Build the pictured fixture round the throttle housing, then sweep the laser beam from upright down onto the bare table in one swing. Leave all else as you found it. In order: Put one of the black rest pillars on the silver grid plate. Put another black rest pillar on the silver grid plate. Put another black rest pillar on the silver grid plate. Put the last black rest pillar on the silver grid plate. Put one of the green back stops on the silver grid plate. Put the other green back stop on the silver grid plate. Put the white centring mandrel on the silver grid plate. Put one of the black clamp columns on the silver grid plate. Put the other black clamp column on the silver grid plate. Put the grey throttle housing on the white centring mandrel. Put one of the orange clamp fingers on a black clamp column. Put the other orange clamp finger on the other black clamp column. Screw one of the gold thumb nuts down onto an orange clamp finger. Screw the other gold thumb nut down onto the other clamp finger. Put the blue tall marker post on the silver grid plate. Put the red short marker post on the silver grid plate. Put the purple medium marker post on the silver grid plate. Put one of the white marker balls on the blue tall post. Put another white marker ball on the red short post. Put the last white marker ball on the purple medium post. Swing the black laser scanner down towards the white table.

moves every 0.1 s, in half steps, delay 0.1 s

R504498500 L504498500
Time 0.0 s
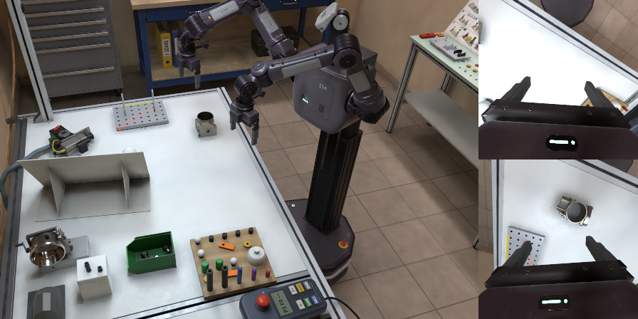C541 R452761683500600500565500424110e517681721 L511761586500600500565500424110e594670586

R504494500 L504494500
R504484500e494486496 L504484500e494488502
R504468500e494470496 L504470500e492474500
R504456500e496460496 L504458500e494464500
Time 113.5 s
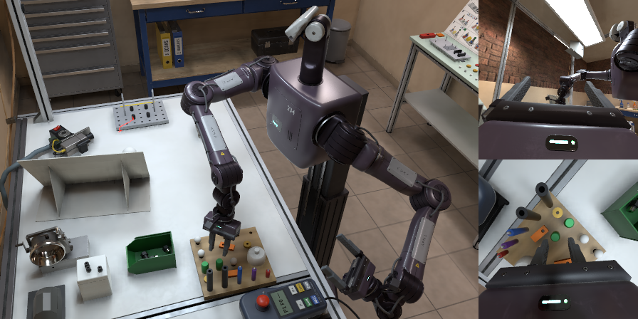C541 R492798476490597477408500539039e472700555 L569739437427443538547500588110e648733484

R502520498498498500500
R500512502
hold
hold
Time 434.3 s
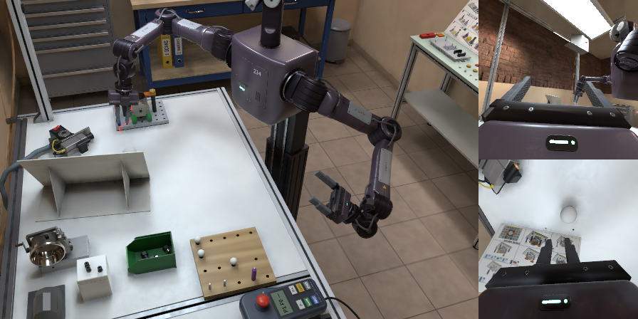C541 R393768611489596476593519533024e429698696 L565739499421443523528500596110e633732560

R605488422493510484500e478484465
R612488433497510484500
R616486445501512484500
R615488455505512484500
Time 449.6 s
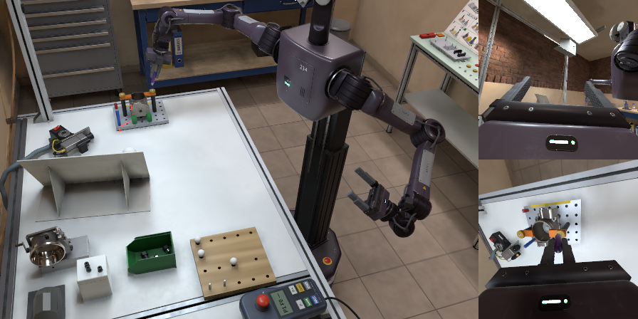C541 R408771706474597495593526527014e497705729 L597739505423443530537500593110e671732559

R505608554506498470500
R505594544506498474500
R504574534503498480500
R505550520503500488500
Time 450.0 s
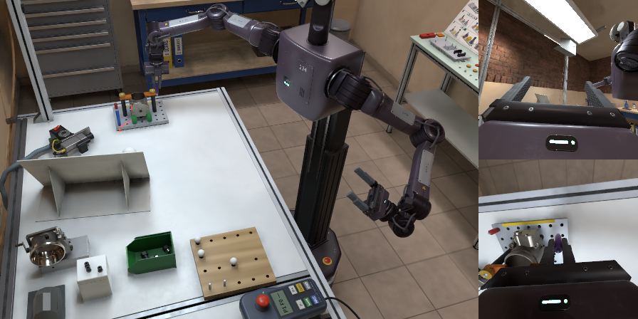C541 R408795718497600499595503530014e481701714 L596739505423443530537500593110e671732559

R505532510502500494500
R506522504
R504518502
R502510500500500500500
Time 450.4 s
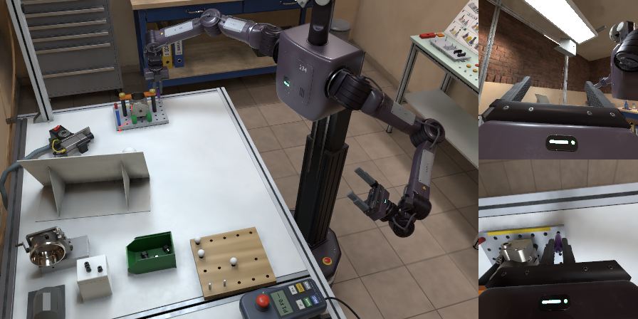C541 R409801720500600500595500530014e478703710 L596739505423443530537500593110e671732559

hold
hold
hold
R504498500
hold
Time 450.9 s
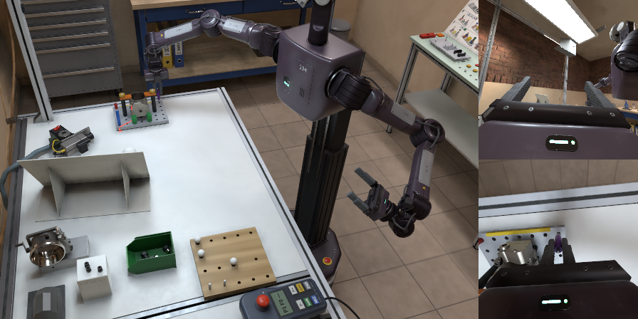C541 R408802720500600500595500530014e477704709 L596739505423443530537500593110e671732559

hold
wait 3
R502496498
hold
R502498498
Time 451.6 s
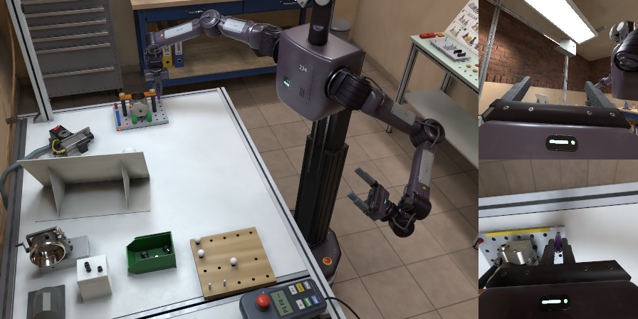C541 R409802720500600500595500530014e477703709 L596739505423443530537500593110e671732559

hold
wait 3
R504502502
R504506502
R504508500
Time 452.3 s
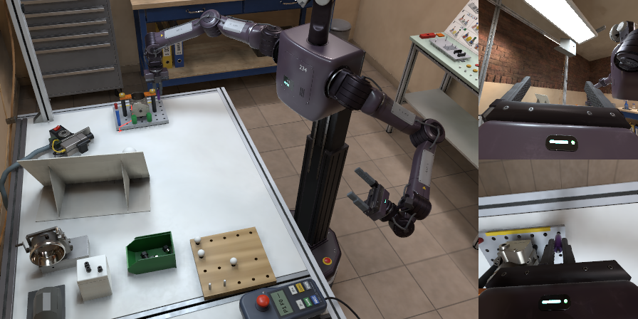C541 R409803720500600500595500530014e477704709 L596739505423443530537500593110e671732559

R502508500
R502508500
R502508500
R502508500
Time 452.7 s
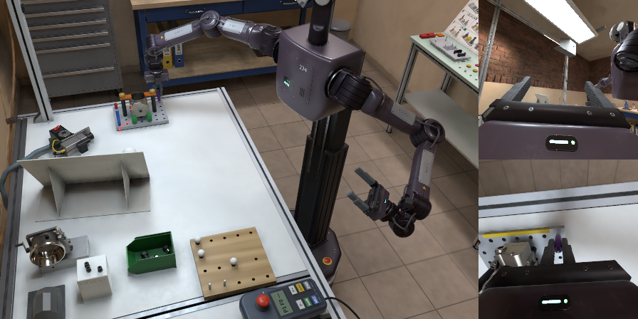C541 R409805720500600500595500530014e477705709 L596739505423443530537500593110e671732559

R502508500
R502508498
R502508498
R502506500
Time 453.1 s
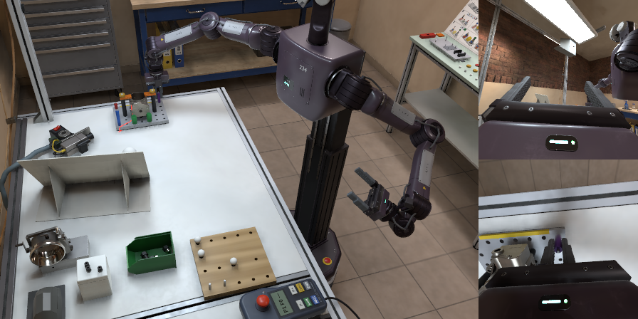C541 R409807720500600500595500530014e476706707 L596739505423443530537500593110e671732559

R504504500
hold
R502500500
hold
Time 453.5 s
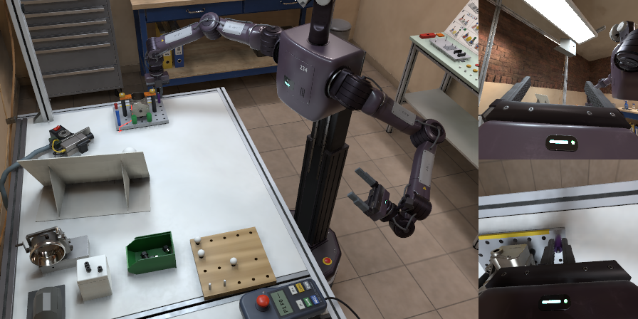C541 R409808720500600501595500530014e476706707 L597739505424443530537500593110e671732559

hold
hold
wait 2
R502500500498500500511
hold
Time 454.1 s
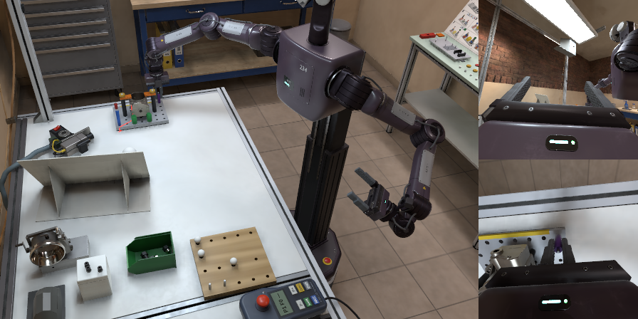C541 R409808720500600501595500530014e476706707 L596739505423443530537500593110e671732559

hold
hold
hold
hold
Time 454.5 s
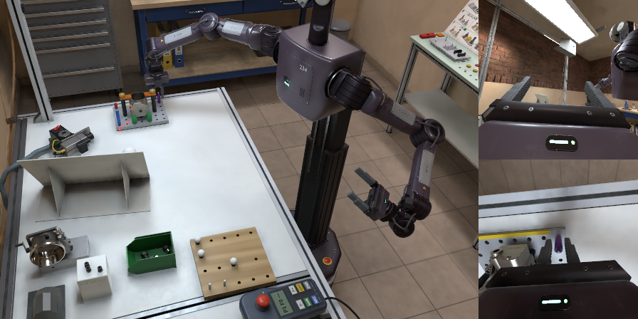C541 R409808720500600500595500530025e476706707 L596739505423443530537500593110e671732559

R504496502
hold
hold
hold
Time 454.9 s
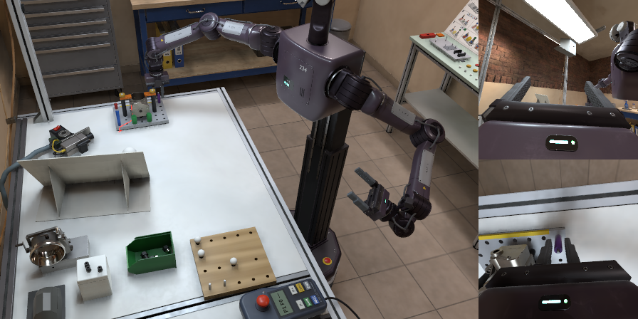C541 R409808720500600500595500530025e476706707 L596739505423443530537500593110e671732559

R502480500
R502460500
R504446500
R504436496
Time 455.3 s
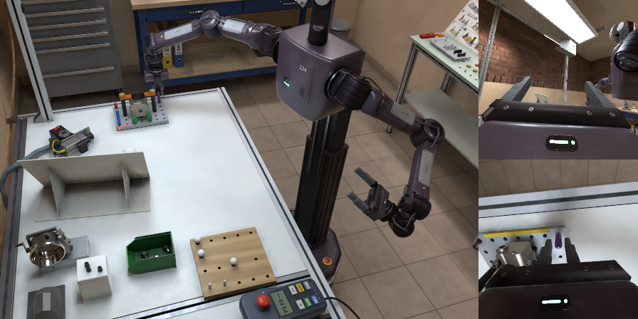C541 R409801720500600500595500530025e478703710 L596739505423443530537500593110e671732559

R501420476500500508500
R499406452499500518500
R500404430497502524500
R502414410493502524500
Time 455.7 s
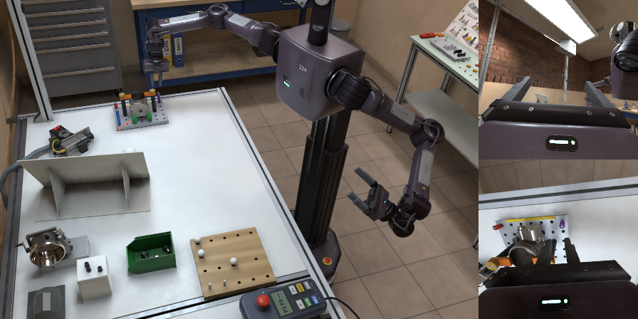C541 R408784713491600499595509530025e485700718 L596739505423443530537500593110e671732559

R507448388491502513500
R516482375490502501500
R524508369491502491500
R530520372491502487500
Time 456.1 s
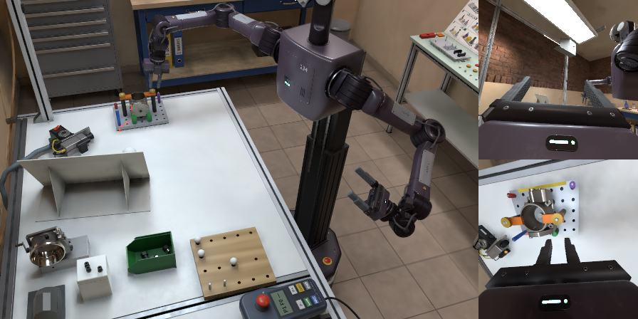C541 R411776685484598492595517527025e488700721 L596739505423443530537500593110e671733559

R538524376493502486500
R544524380495502486500
R547526383497502488500e459488447
R551526383497502488500e461488447
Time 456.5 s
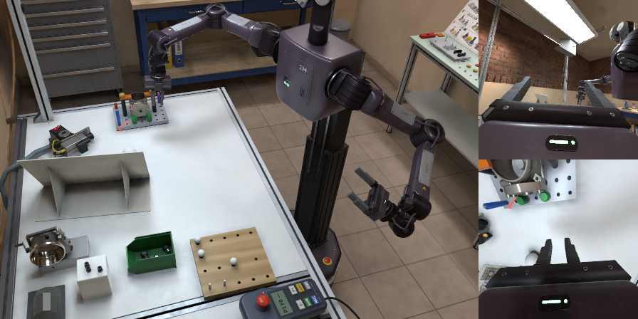C541 R420782658495599489597508525025e479697711 L596739505423443530537500593110e671732559

R555526385499504490500e463494446
R559526389499504492500e466498440
R563526392498502494500e469500444
R567526394498502494500e472504442
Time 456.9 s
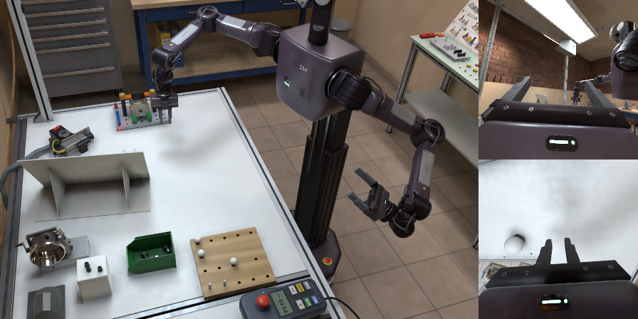C541 R433788633501599489597502522025e472696699 L596739505423443530537500593110e671732559

R571526396496504496500e474510440 Le500502500
R574524398496504498500e478514440
R580526403494504498500e482522441
R584526407
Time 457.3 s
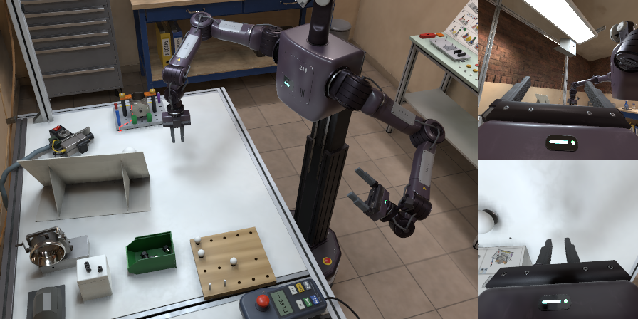C541 R447793612503599487598500520025e468698689 L597739505423443530537500593110e671733559

R581524415494502500500
R577522425494504500500
R560516446
R538510464496502500500
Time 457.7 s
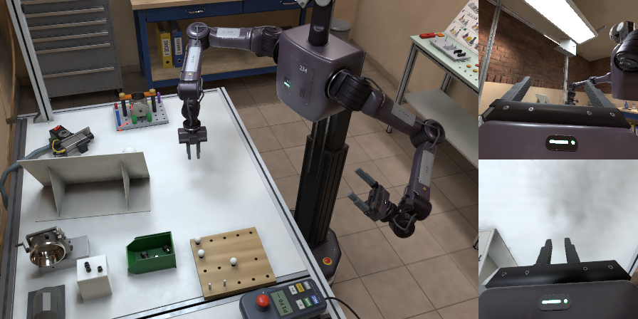C541 R464799594503599484599500517025e465703676 L597739505424443530537500593110e671733559

R519504483
hold
hold
hold
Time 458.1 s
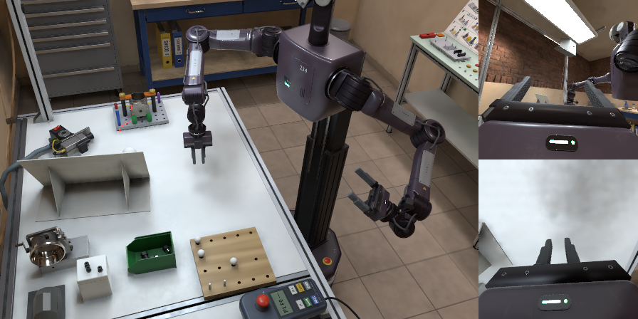C541 R468800591503598482599500516025e464705672 L597739505424443530537500593110e671733560

hold
hold
R500500504
R498500504
hold
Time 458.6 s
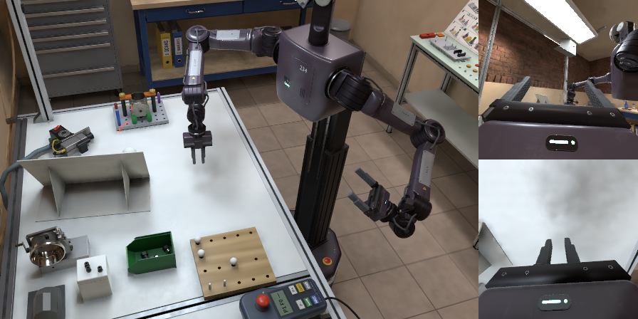C541 R468800591503598482599500517025e464705673 L597739505424443530537500593110e671733559

hold
hold
B503501502
B511504508
R500500502 B522509516
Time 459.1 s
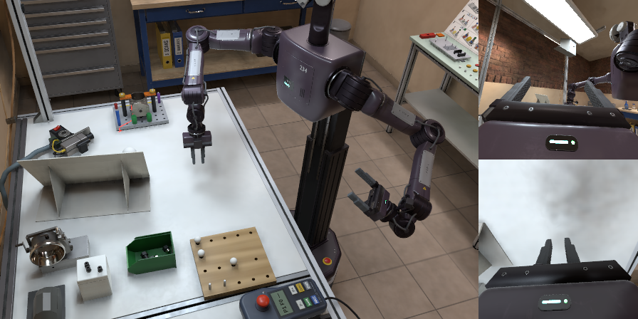C541 R467800591503598482599500517025e464705672 L597739505423443530537500593110e671733559

B533513523
B541516528
B546518532
B548519534
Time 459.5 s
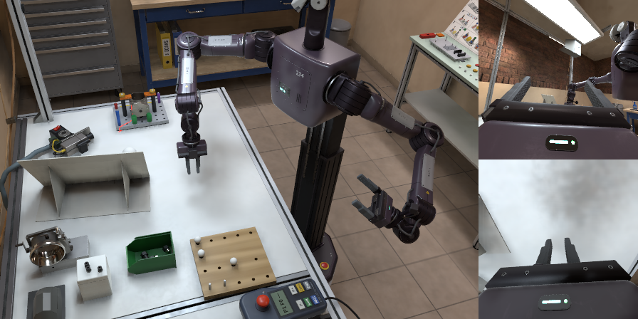C541 R462800567504598482597500524025e450705644 L597739492421443524530500596110e666733550

B545518532
B540516528
B532513523
B522509516
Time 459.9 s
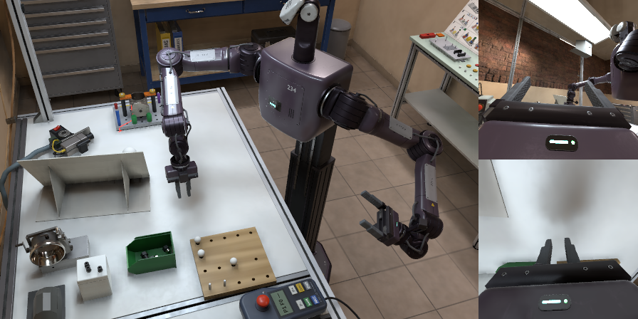C541 R457800541506598483595500532025e441705622 L599739476420443517521499598110e663733543

B511504508
hold
hold
hold
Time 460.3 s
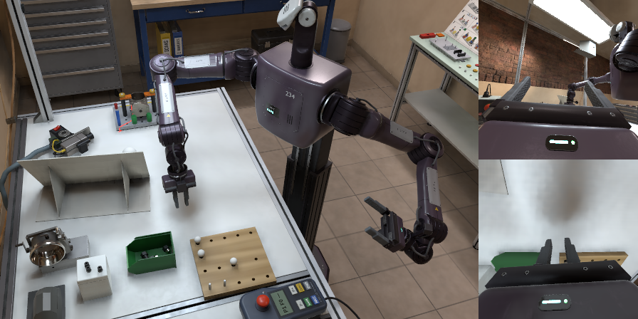C541 R457800532506598483594500535025e438705612 L600739472419443515518500598110e662732541

hold
hold
hold
hold
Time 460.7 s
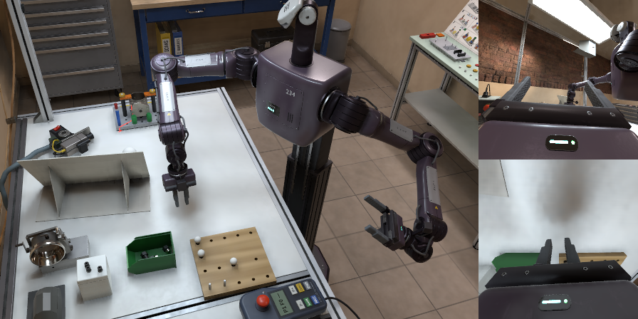C541 R457800532506598483594500535025e438705612 L600739472419443515518500598110e662733540

hold
hold
R513496489498500500514
R530496468
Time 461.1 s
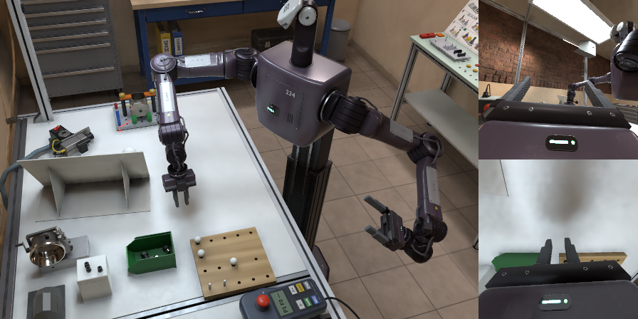C541 R457800532506598483594500535025e438705611 L600739473419443515518500598110e662733540

R550494445498502500500
R565490426
R577488415496502500500e526506411
R584490413494502498500e534504408
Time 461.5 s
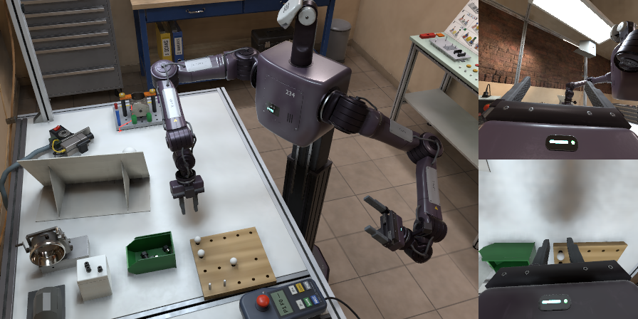C541 R467798520506598482594500534039e440707600 L600739472419443515518500598110e662733540

R584494411494504498500e544510405
R582496411e554512403
R582500411496502500500e562512408
R582502411494504500500e567514416
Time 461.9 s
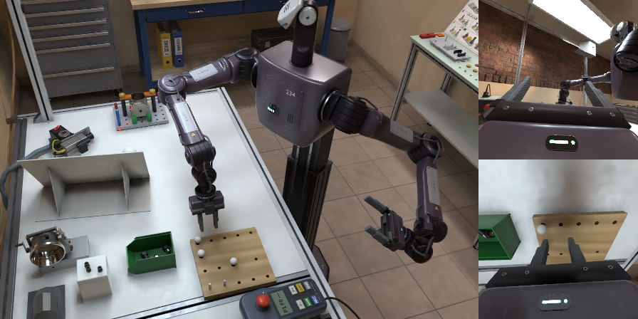C541 R487797498507597479595500532039e453709574 L600739472419443515518500598110e662733540

R575502421e571512424
R562502432496502498500e566508438
R543506455
R524512475
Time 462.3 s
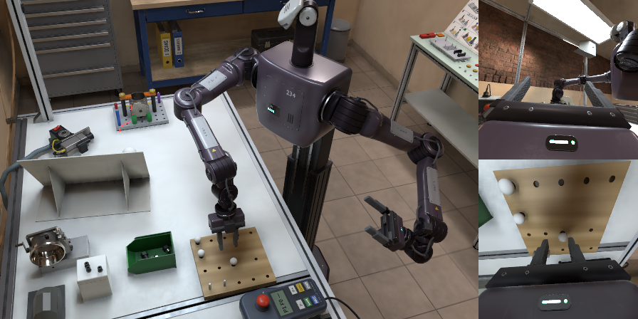C541 R501798482508597476595500530039e464711563 L600739472419443515518500598110e662733541

R509516491
R502518500
hold
R500502502
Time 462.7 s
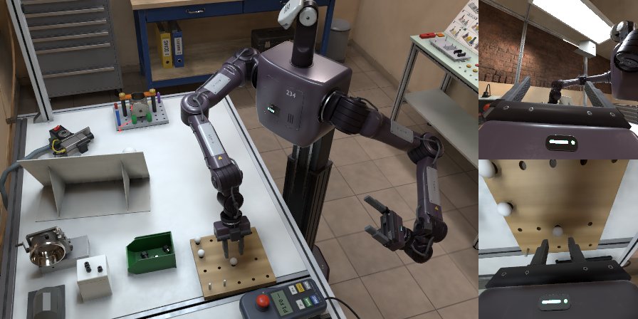C541 R505802478508597476595500530039e469713560 L600739472419443515518500598110e662733541

hold
hold
hold
R500518504498500500500
R500538502
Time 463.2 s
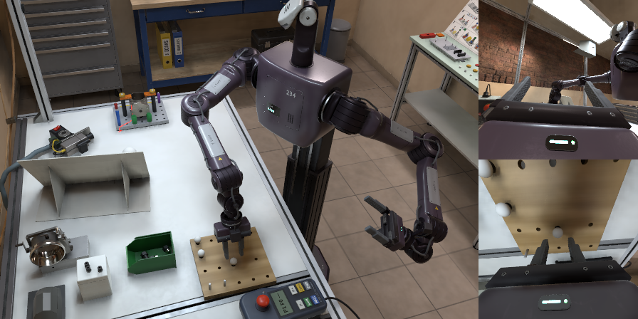C541 R505803478508597475595500530039e469714560 L600739472419443515518500598110e662733541

R500544502
R502538502
R502524504
hold
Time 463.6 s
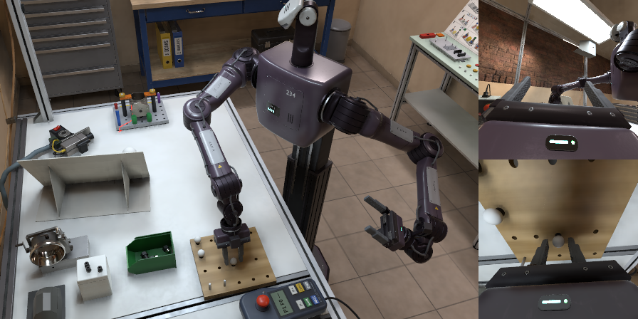C541 R505812478508597475595500530039e471719559 L600739472419443515518500598110e662733541

hold
R500498504500500500474
hold
hold
hold
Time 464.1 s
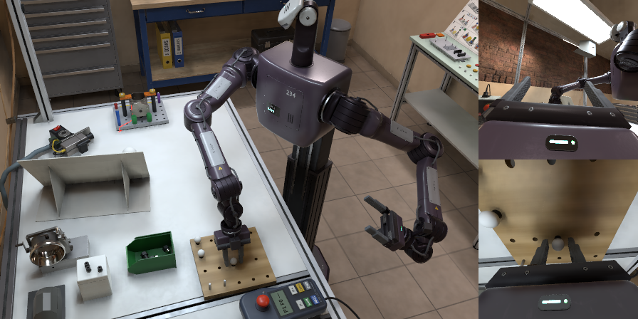C541 R505812478508597475595500530039e471719559 L600739472419443515518500598110e662733541

hold
hold
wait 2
R500478504
R496456506498502500500
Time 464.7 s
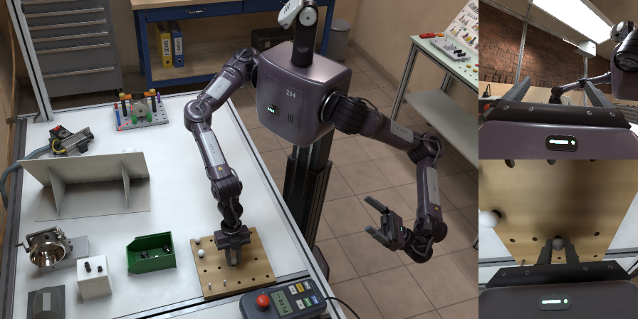C541 R505812478508597475595500530023e471718560 L600739472419443515518500598110e662733541

R473438522500506500500e467464516
R445428543500508500500e444456537
R424424559500512500500e428460560
R413426571500514500500e430460568
